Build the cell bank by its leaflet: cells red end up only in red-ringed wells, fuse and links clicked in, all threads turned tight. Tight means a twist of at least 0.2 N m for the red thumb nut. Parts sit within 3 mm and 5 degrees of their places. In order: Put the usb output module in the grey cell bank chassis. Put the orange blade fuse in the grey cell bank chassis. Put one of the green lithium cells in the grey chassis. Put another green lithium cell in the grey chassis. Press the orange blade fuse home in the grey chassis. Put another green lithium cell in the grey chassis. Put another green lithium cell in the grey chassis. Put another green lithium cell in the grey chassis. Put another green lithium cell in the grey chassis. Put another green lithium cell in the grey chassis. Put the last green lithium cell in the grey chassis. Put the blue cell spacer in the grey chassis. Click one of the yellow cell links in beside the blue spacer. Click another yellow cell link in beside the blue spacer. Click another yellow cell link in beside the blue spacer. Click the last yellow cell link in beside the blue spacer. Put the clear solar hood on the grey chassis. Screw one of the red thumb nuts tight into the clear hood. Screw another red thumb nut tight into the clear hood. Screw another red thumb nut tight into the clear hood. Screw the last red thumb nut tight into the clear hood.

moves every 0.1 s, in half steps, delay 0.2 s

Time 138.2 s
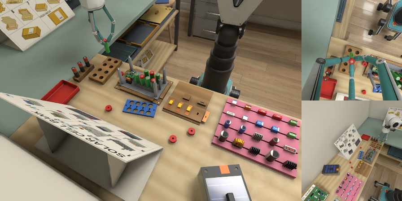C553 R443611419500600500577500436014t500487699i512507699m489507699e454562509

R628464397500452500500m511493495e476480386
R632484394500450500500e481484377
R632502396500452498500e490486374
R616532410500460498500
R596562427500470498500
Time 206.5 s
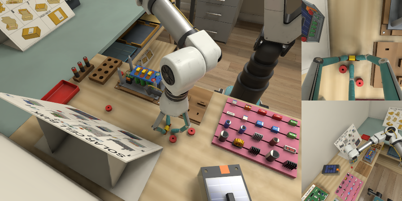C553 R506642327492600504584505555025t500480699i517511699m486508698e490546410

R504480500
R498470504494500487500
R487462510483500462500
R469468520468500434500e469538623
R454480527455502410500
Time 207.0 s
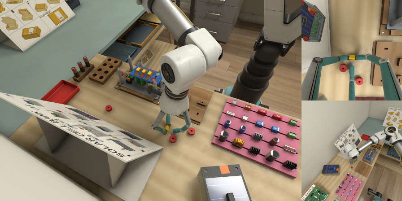C553 R506640326493600503584504555030t500479699i518511699m482510699e490545411

R446496532448502399500
R442508531446502399500
R449508522454502420500
R468502512468502450500
hold
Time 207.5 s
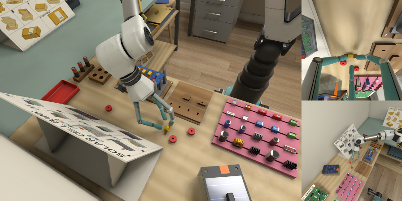C553 R503637329542589481578475557030t500479699i518511699m482510699e484557435

hold
hold
hold
R517514494
R530528488
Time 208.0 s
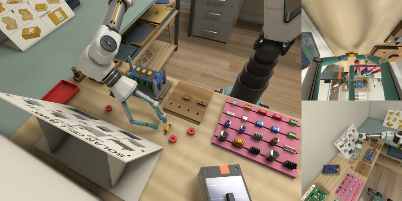C553 R499637331565568466570464562030t500479699i518511699m482510699e484563438

R536534484
R530528488
R521516493
hold
hold
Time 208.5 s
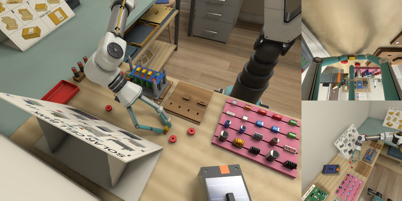C553 R503641328565568467570463562030t500479699i518511699m482510699e484564436

hold
hold
Rt500504500i496497500m504498500
hold
Rm504498500
Rt500499500i500499500m501500500
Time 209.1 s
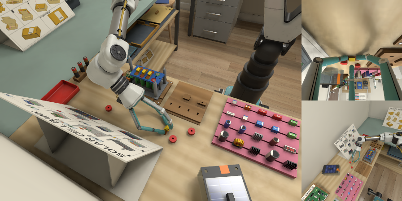C553 R504642328565568466570464562025t500482699i516510699m484509699e484565436

Rt500503499i495497498m505497498
hold
R500494504
R491486507i497497499
R487464510501500504500
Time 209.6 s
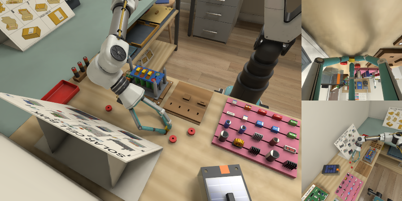C553 R504643328565568466570464562016t500484699i513509699m490506698e484565436

R486436514505500511500t500503499i498496499
R488404529513500524500e501458528
R491380553523500539500e504440549
R494370580530502552500
R497374604533504561500t500504499i496496499m501499500
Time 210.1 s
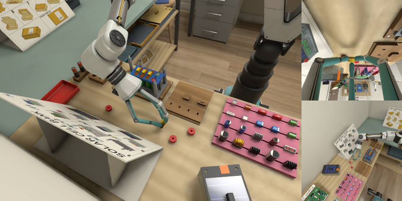C553 R501633331560574469572466560016t500484699i513508699m490506697e484562439

R501396625534504565500i495495498m502499499
R503418639534504565500t500505499i494494498m503498499
R506448646533504563500t500506499m503498499
R508482646529504556500
R507518620525502543500i494493498
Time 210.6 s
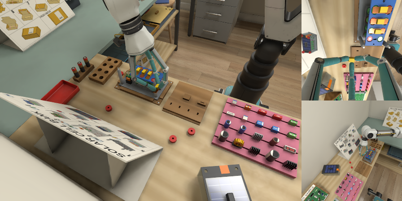C553 R498613355523596487584487553014t500485699i513508699m492504697e486553454

R506548577
R505554537
R504540513
hold
R504504502
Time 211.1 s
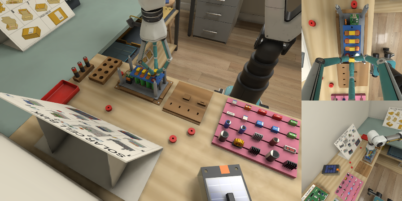C553 R497618374500600500586500551013t500485699i513508699m492504697e488557465

hold
hold
R502506500500494500500
R502514500500488500500i495492497
R502518500500488500500
R502516500
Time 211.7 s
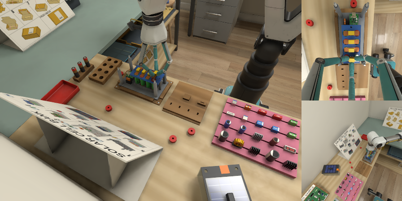C553 R497620374500600500586500551013t500485699i513508699m492504697e488557465

R502510500
hold
hold
hold
R504502500500504500500
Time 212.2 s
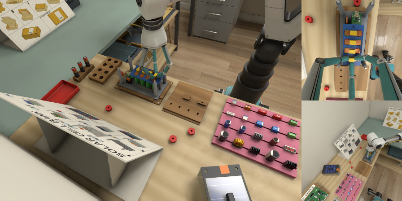C553 R497623374500600500583500556013t500485699i513508699m493504697e488558465

R504504500500506500500
R504508500
R502514500500504500500
R502522500
R504528500
R504528500i492495499
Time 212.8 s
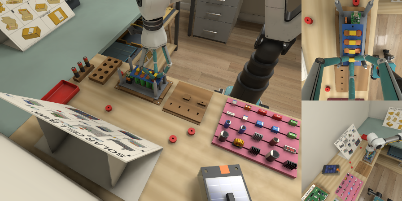C553 R497624374500600500584500554013t500485699i514508698m493504697e488558465

hold
hold
hold
R504514502
R504504502
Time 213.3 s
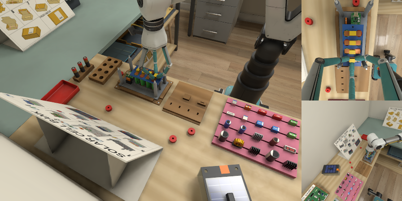C553 R497624374499600499585501553013t500486698i514509697m493505697e488558465

R504496502
R504490502
hold
hold
R504492500
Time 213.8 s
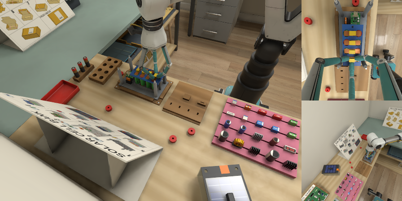C553 R497624374500600500585500553013t500485699i513509699m492504697e488558465

hold
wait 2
R504500500t500503499i496497498m501500499
R504502500t500499500i499500500m499500500
R504504500i501500500
R504504500t500498500i501501500m498501500
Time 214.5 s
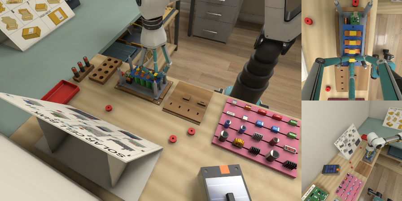C553 R497623374500600500585500553013t500485699i513509699m493504697e488558465

Rt500498500i502501500m498502500
Rt500497500i503502500m497502500
Rt500495500i505503500m497502500
hold
Rt500496500i505503501
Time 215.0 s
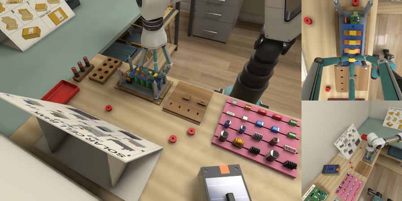C553 R497624374500600500585500553018t500483699i514509699m490506697e488558465

Ri504503501
hold
R502496500i504503502
R502486500i501499501m496502502
R504472497t500504499i494495498m501499500
R513452475t500509498i487491495m508495498
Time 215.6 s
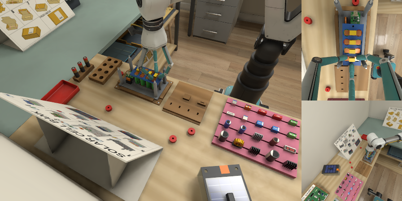C553 R497624374500600500585500553025t500479698i518512699m488507697e488558465

R525440449500504502500t500511497i486492495m511493496
R537440410500510502500t500496502i506503502m493504502
R549448381500516500500m488507504
R558460362500518500500
R563468353500520500500
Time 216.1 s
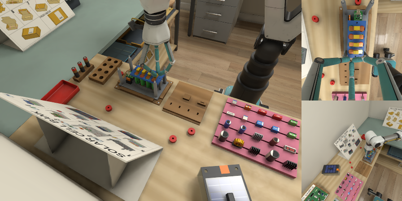C553 R500615367500600500586500552007t500487697i508504696m493504696e486554457

R565476351500522500500e519426351
R565480349498524500500
R563482349498524502500
R563486351498522502500
R563490349498522502500e552474355
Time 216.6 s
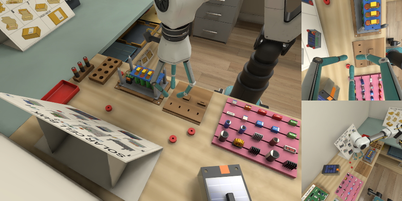C553 R511610338500600501592499539029t500479700i518510699m482510700e487542426

R563494349496522500500e560482356
R565496349496522500500e570486362
R565498351496522501500
R565500351498522502500
R565502351498522502500
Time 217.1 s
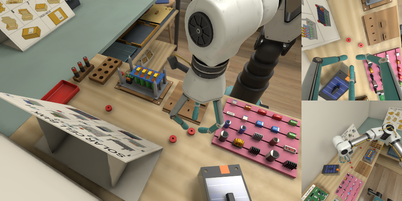C553 R523608307500600500597500524030t500479700i518510699m482510700e498536396

R563508353498522502500
R560514360498520502500e622526376
R551518381496514501500
R541522410
R525516447
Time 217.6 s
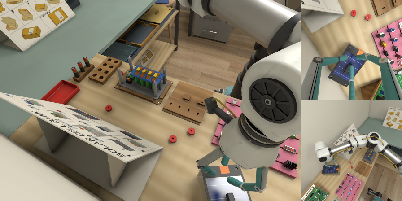C553 R534609280500600500599500510030t500479700i518510699m482510700e519538368

R513510475498502500500
hold
R502498500
hold
hold
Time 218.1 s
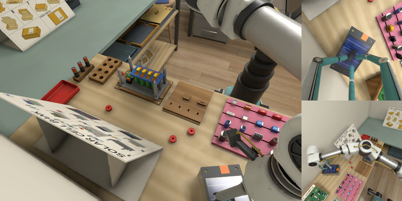C553 R540612265500600500600500505030t500479700i518510699m482510700e531542358

R504516502
R504534502
R504548502
R504548500
R504538500
R504528502
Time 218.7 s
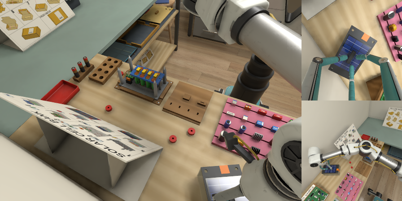C553 R540617265500600499600500505030t500479700i518510699m482510700e530544358

hold
hold
hold
hold
hold
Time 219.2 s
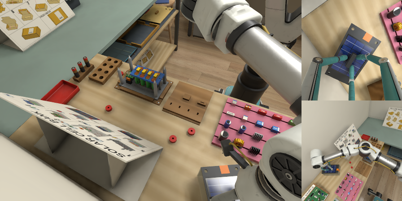C553 R540623265500600499600500505030t500479700i518510699m482510700e529547358

hold
R504498502
Re507498495
hold
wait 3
Rt500503500i498499500m503499500
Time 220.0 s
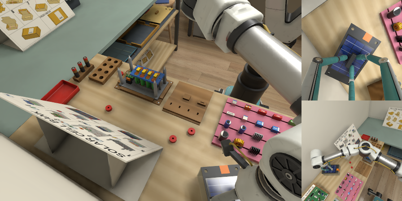C553 R540623265500600499600500505030t500479700i518510699m482510700e530546358

Rt500508500i493497500m507496500
Rt500501500i499500500m502499500
Rt500506498i492496498m508495497
Rt500512495i485491494m516490493
Rt500521493i476486490m525485489
Rt500520493i482487492m519487492
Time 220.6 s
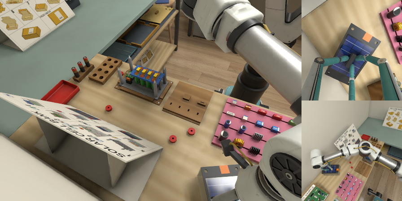C553 R540623265500600499600500505018t500484699i513508698m488508699e530546358

R502488502t500521493i489487494m512487494
R501474504t500519493m511486494
R499450508500498500500i490486495m510485494
R496430520500496500500
R482412546502490500500i491485494m510484494e470456533
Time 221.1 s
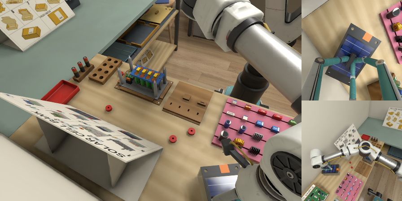C553 R540621265500600499600500505008t500485698i505507696m495507697e530546358

R466404576502482500500e440446561
R453408605500474500500i491484494m509483494e412448588
R444420624500468500500e402456605
R439434633500464500500i492485494m508484494e401470615
R436446639502462500500e406482623
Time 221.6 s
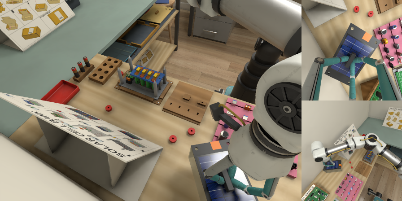C553 R534605277500600499599500516008t500484698i505505697m495505697e521537367

R436454641502462500500i493485495m507484495e414490624
R436462643502462498500t500520493i485490492m515489492e421496629
R436466643502462498500
R436472643502462500500
R434474643502462500500
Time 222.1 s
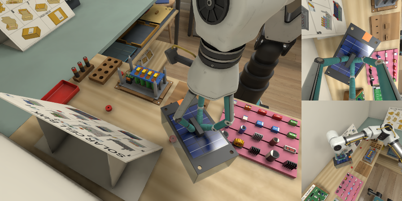C553 R520595305500600499591501541008t500484698i505506697m495506697e501532393

R434478645502462500500e453522635
R434480645502462500500
R436484645502462500500
R436488645502462500500
R434490645502464500500
